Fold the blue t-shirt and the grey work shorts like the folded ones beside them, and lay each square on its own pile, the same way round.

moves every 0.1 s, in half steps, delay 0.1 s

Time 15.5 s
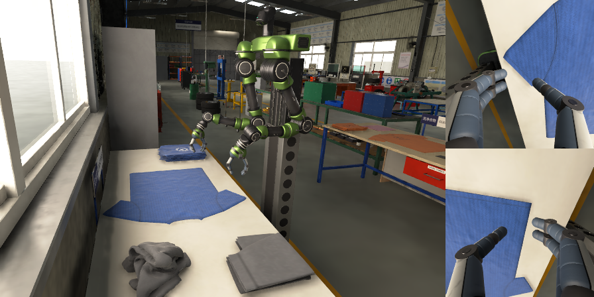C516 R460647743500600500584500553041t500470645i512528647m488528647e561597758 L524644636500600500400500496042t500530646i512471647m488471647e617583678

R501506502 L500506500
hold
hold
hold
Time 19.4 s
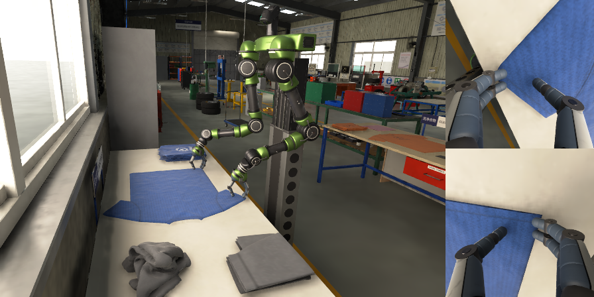C516 R460678743500600500584500554041t500470645i512528647m488528647e558599746 L527678635500600500400500501042t500530646i512471647m488471647e621587654

L500502500500500500500
R500500500 L501500502
hold
hold
hold
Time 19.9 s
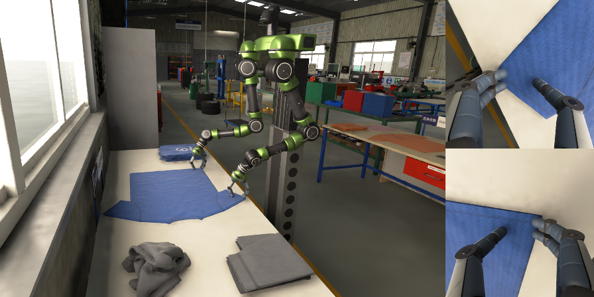C516 R460678743500600500584500554041t500470645i512528647m488528647e558599746 L527678635500600500400500501042t500530646i512471647m488471647e621587654

hold
R500502500 L500504500
R500506500 L500506500
L500506500
R500504500
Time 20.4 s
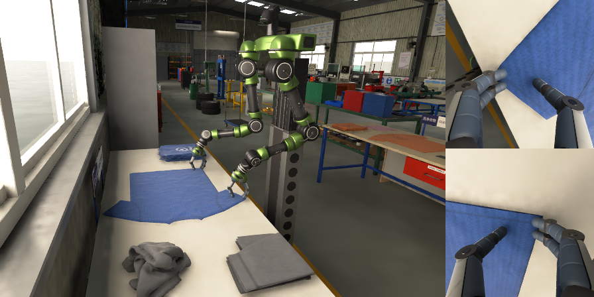C516 R460679743500600500584500554041t500470645i512528647m488528647e557599746 L527679635500600500400500501042t500530646i512471647m488471647e620587654

hold
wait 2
R500504500 L502504499
R500506500 L500506500
L500506500
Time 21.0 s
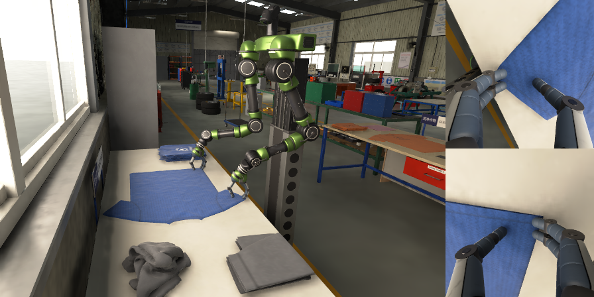C516 R460679743500600500584500554041t500470645i512528647m488528647e557599746 L527679635500600500400500501042t500530646i512471647m488471646e620587654

hold
hold
Ri500501500m500501500
Rt500503500i500498500m500498500 Lt500496499i500503500m500502500
Rt500510498i500492499m500492499 Lt500488497i500509499m500508499
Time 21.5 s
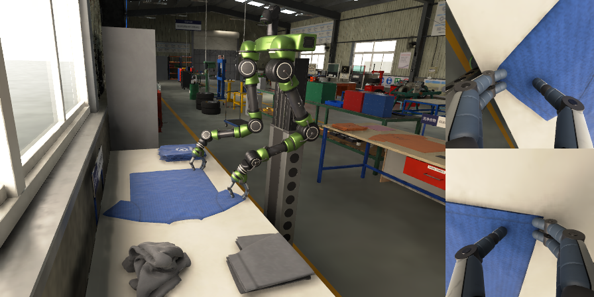C516 R460680743500600500584500554041t500471645i512529646m488528646e557599746 L527680635500600500400500501041t500529645i512471646m488471646e620587654

Rt500516495i500487497m500487497 Lt500481494i500514497m500514497
Rt500515495i500487497m500487497 Lt500483495i500514497m500514497
Rt500509498 Lt500490497
Rt500502501i500498500m500497500 Lt500498501i500503500m500504500
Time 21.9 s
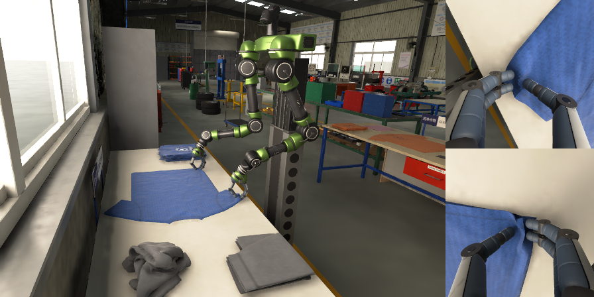C516 R460680743500600500584500554012t500486641i512515644m488515644e557599746 L527680635500600500400500501008t500511640i512485644m488485643e620587654

Rt500499502i500500501m500500501 Lt500502502m500501501
Rt500496502i500503502m500503502 Lt500505503i500497501m500498502
Rt500493502i500505502m500506502 Lt500509503i500494502m500494502
Rt500491502i500507502m500508502 Lt500511503i500491502m500491502
Rt500493502i500507502 Lt500510503i500493502m500491502
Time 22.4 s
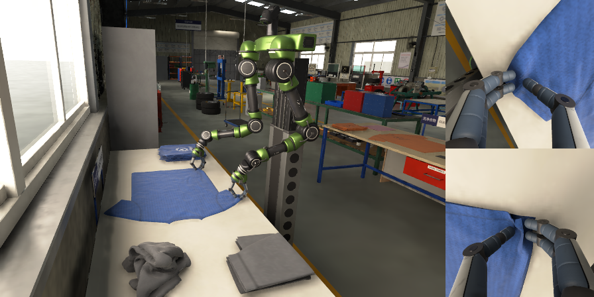C516 R460680743500600500584500554018t500483644i512517645m488517645e557599746 L527680635500600500400500501014t500515643i512484645m488485644e620587654

Ri500506501m500506501 Lt500508502i500494501m500492502
Rt500499501i500502501m500502501 Lt500503501i500498501m500497501
Rt500504499i500497500m500497500 Lt500502501m500498501
Rt500508497i500493498m500493498 Lt500498500i500502500m500501501
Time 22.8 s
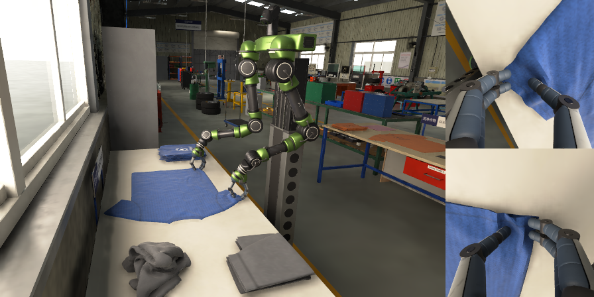C516 R460680743500600500584500554027t500478645i512521646m488522646e557599746 L527680635500600500400500501027t500522645i512478646m488479646e620587654

Rt500512496i500490497m500490497 Lt500492498i500506499m500505499
Rt500510497i500491498m500491498 Lt500486495i500511497m500510497
Rt500509497i500492498m500492498 Lt500481492i500515495m500514495
Rt500504500i500497500m500496500 Lt500488496i500511497m500510498
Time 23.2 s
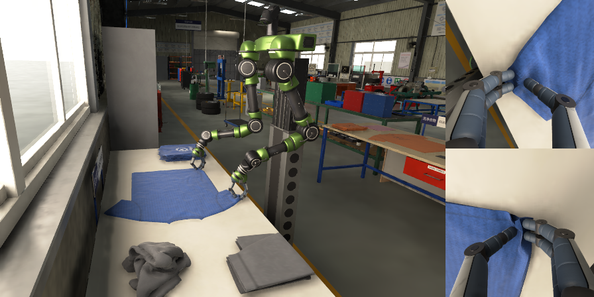C516 R460680743500600500584500554006t500489642i512511644m488512644e557599746 L527680635500600500400500501004t500509641i512488644m488488643e620587654

Rt500500501i500499501m500499501 Lt500498500i500503499m500503500
Ri500501501m500501501 Lt500503502i500499501m500499501
Rt500496502i500503502m500503502 Lt500507504i500496502m500496502
Rt500495503i500504502m500504502 Lt500509505i500494503m500494503
Rt500495502i500504502m500505502 Lt500509504i500494503m500494503
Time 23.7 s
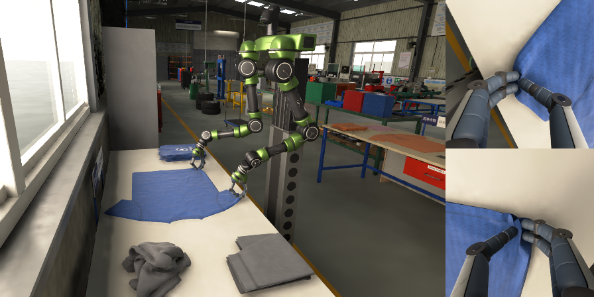C516 R460680743500600500584500554008t500487644i512512645m488512645e557599746 L527680635500600500400500501003t500510642i512489644m488489644e620587654

Rt500501500i500500501m500500501 Lt500502501i500499501m500498501
Rt500508497i500494498m500494498 Lt500493498i500506499m500505499
Rt500514494i500490496m500489496 Lt500486494i500511496m500510497
Lt500487494i500511496m500510496
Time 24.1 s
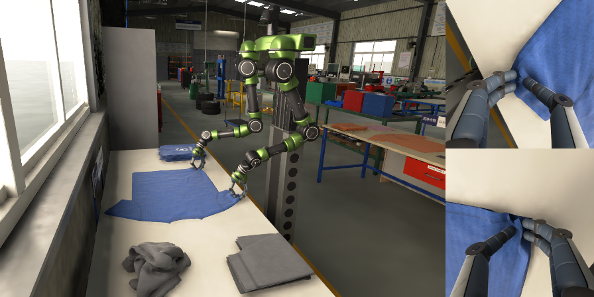C516 R460680743500600500584500554005t500489643i512511645m488510645e557599746 L527680635500600500400500501004t500510643i512489645m488489645e620587654

Rt500516492i500487495m500487495 Lt500483491i500514494m500514494
Rt500521487i500483492m500482491 Lt500481489i500517492m500517492
Rt500522487i500483492m500482491 Lt500481488i500517491m500518491
Ri500483492m500482491 Lt500483490i500518491
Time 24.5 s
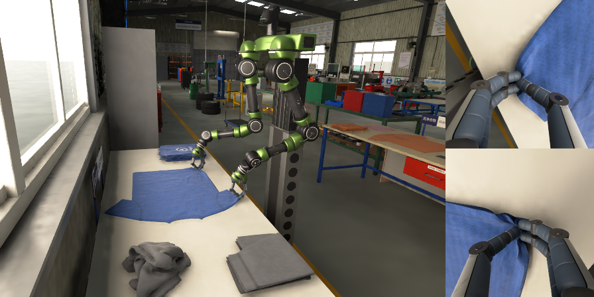C516 R460680743500600500584500554000t500493641i512506644m488506644e557599746 L527680635500600500400500501000t500501639i512493644m488496643e620587654

Li500518491
hold
Ri500483491 Lt500484490i500517491m500515492
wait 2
R500494500 L500492500
R499484498 L499482498t500484490
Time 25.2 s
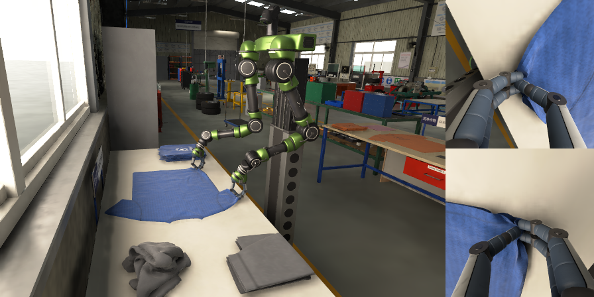C516 R460680743500600500584500554000t500494641i512506644m488506644e557599746 L527680635500600500400500501000t500499639i512498643m488497642e620587654

R496474498 L496468498m500516492
R494468499 L496460498
R493464498 L493454498
R493462498 L493454498
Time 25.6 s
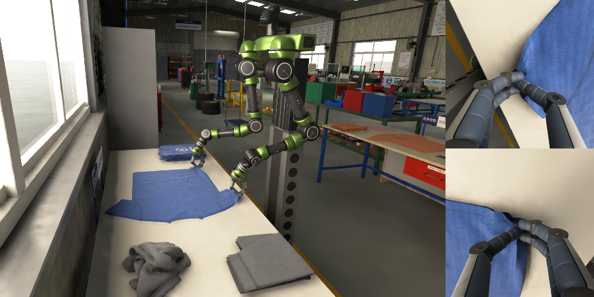C516 R459676743500600500584500554000t500494641i512506644m488505644e558599746 L526675635500600500400500501000t500499639i512498643m488497643e621586655

R493466498 L493456498
R496472498 L496464498
R497482500 L497476500
hold
